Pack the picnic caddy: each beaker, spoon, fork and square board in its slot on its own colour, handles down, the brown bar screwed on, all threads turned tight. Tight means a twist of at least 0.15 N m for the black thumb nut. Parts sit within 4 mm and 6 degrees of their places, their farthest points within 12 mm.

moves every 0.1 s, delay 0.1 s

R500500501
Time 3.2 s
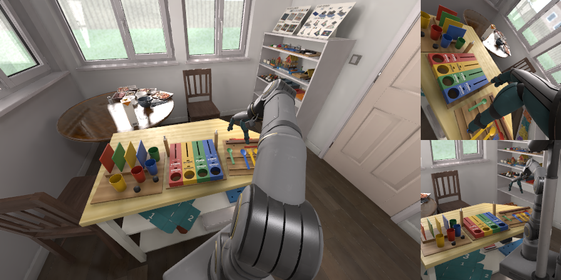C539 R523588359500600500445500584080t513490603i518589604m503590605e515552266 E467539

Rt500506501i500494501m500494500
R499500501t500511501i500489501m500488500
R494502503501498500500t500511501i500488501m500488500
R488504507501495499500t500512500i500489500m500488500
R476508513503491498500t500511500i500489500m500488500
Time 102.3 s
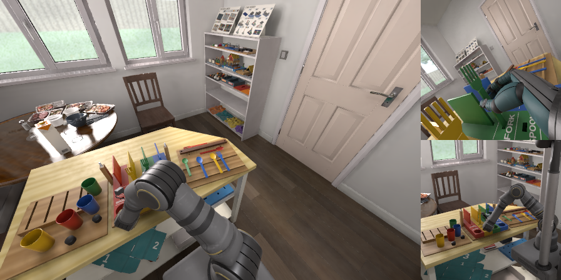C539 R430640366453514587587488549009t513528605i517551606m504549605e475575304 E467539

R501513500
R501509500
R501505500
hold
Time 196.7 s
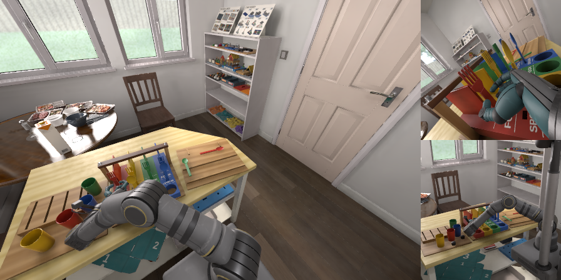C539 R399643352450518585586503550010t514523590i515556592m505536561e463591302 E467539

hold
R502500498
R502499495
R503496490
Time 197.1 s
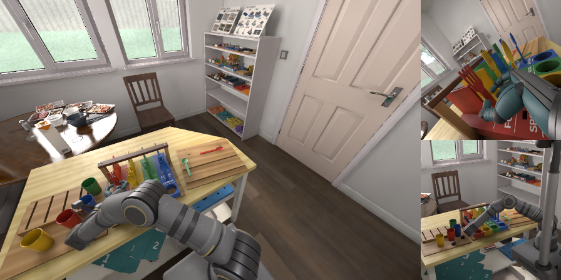C539 R399644352450518585586503550010t514523590i515556592m505536562e463591302 E467539

R504491487
R504480488
R503467490
R502453495
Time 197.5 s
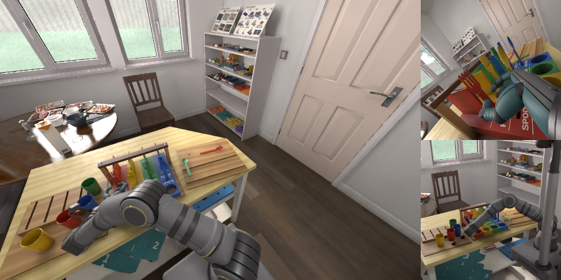C539 R400641348450518585586503551010t514523590i515556592m505536562e464589301 E467539

R502445498
R501442500
R501445500
R501456501
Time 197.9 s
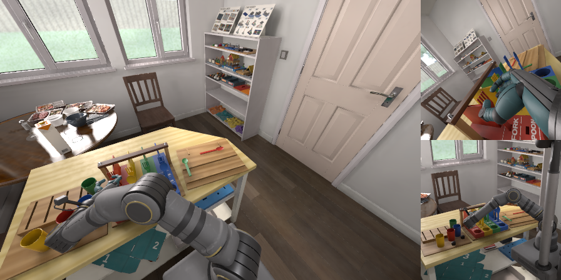C539 R400622346450518585586503551010t514523590i515556592m505536562e470578299 E467539

R501469501
R500483501
hold
hold
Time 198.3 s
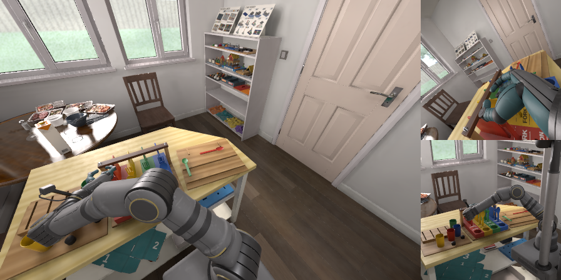C539 R400612346450518585586503550010t514523590i515556592m505536562e473575298 E467539

hold
hold
B501497500
B502489500
B504477500
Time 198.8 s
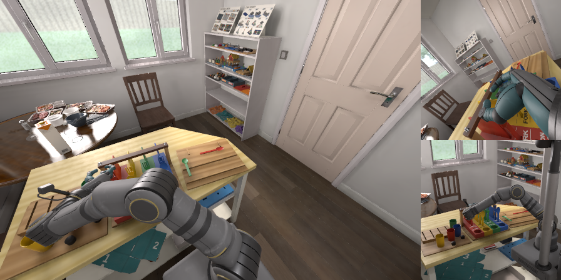C539 R400612347450518585586502550010t514523590i515556592m505536562e474575299 E467539

B507464500
B509453500
B511444499
B512438499
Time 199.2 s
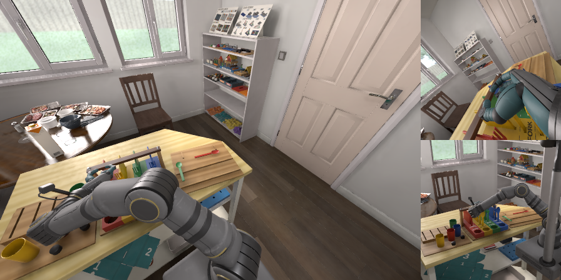C540 R406612343450518585586503550010t514523590i515556592m505536562e479575295 E467539

R501500501 B513435499
B513434500
B512436500
B511440500
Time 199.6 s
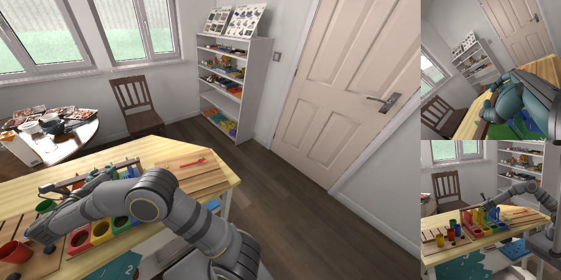C540 R401613343451518585587503550010t514523590i515556592m505536562e473576294 E467539

B510447499
B509456499
B507467500
B504480500
